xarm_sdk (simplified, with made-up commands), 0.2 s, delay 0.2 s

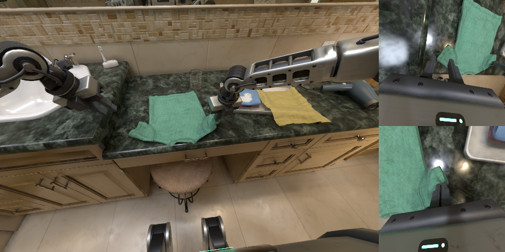R 512 -171 40, 26 4 -96, 16 -99 0, 2. L 487 234 138, 32 -28 -90, 1 -95 30, 31. Base. Head -6 48. Camera 118 -8 433, 67 -7 -74, -10 -99 0
right.set_servo_cartesian([511.9, -171.1, 39.8, 180.0, -15.2, 9.5])
right.set_gripper_position(15)
left.set_servo_cartesian([487.5, 233.7, 138.1, 161.6, -17.8, 6.3])
left.set_gripper_position(242)
base.move(0.0, 0.0, 0.0)
head.move(-5.9, 47.9)

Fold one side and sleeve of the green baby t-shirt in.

right.set_servo_cartesian([510.6, -149.4, 74.7, 178.9, -14.9, 8.4])
right.set_gripper_position(26)
base.move(0.0, -0.1, 0.0)
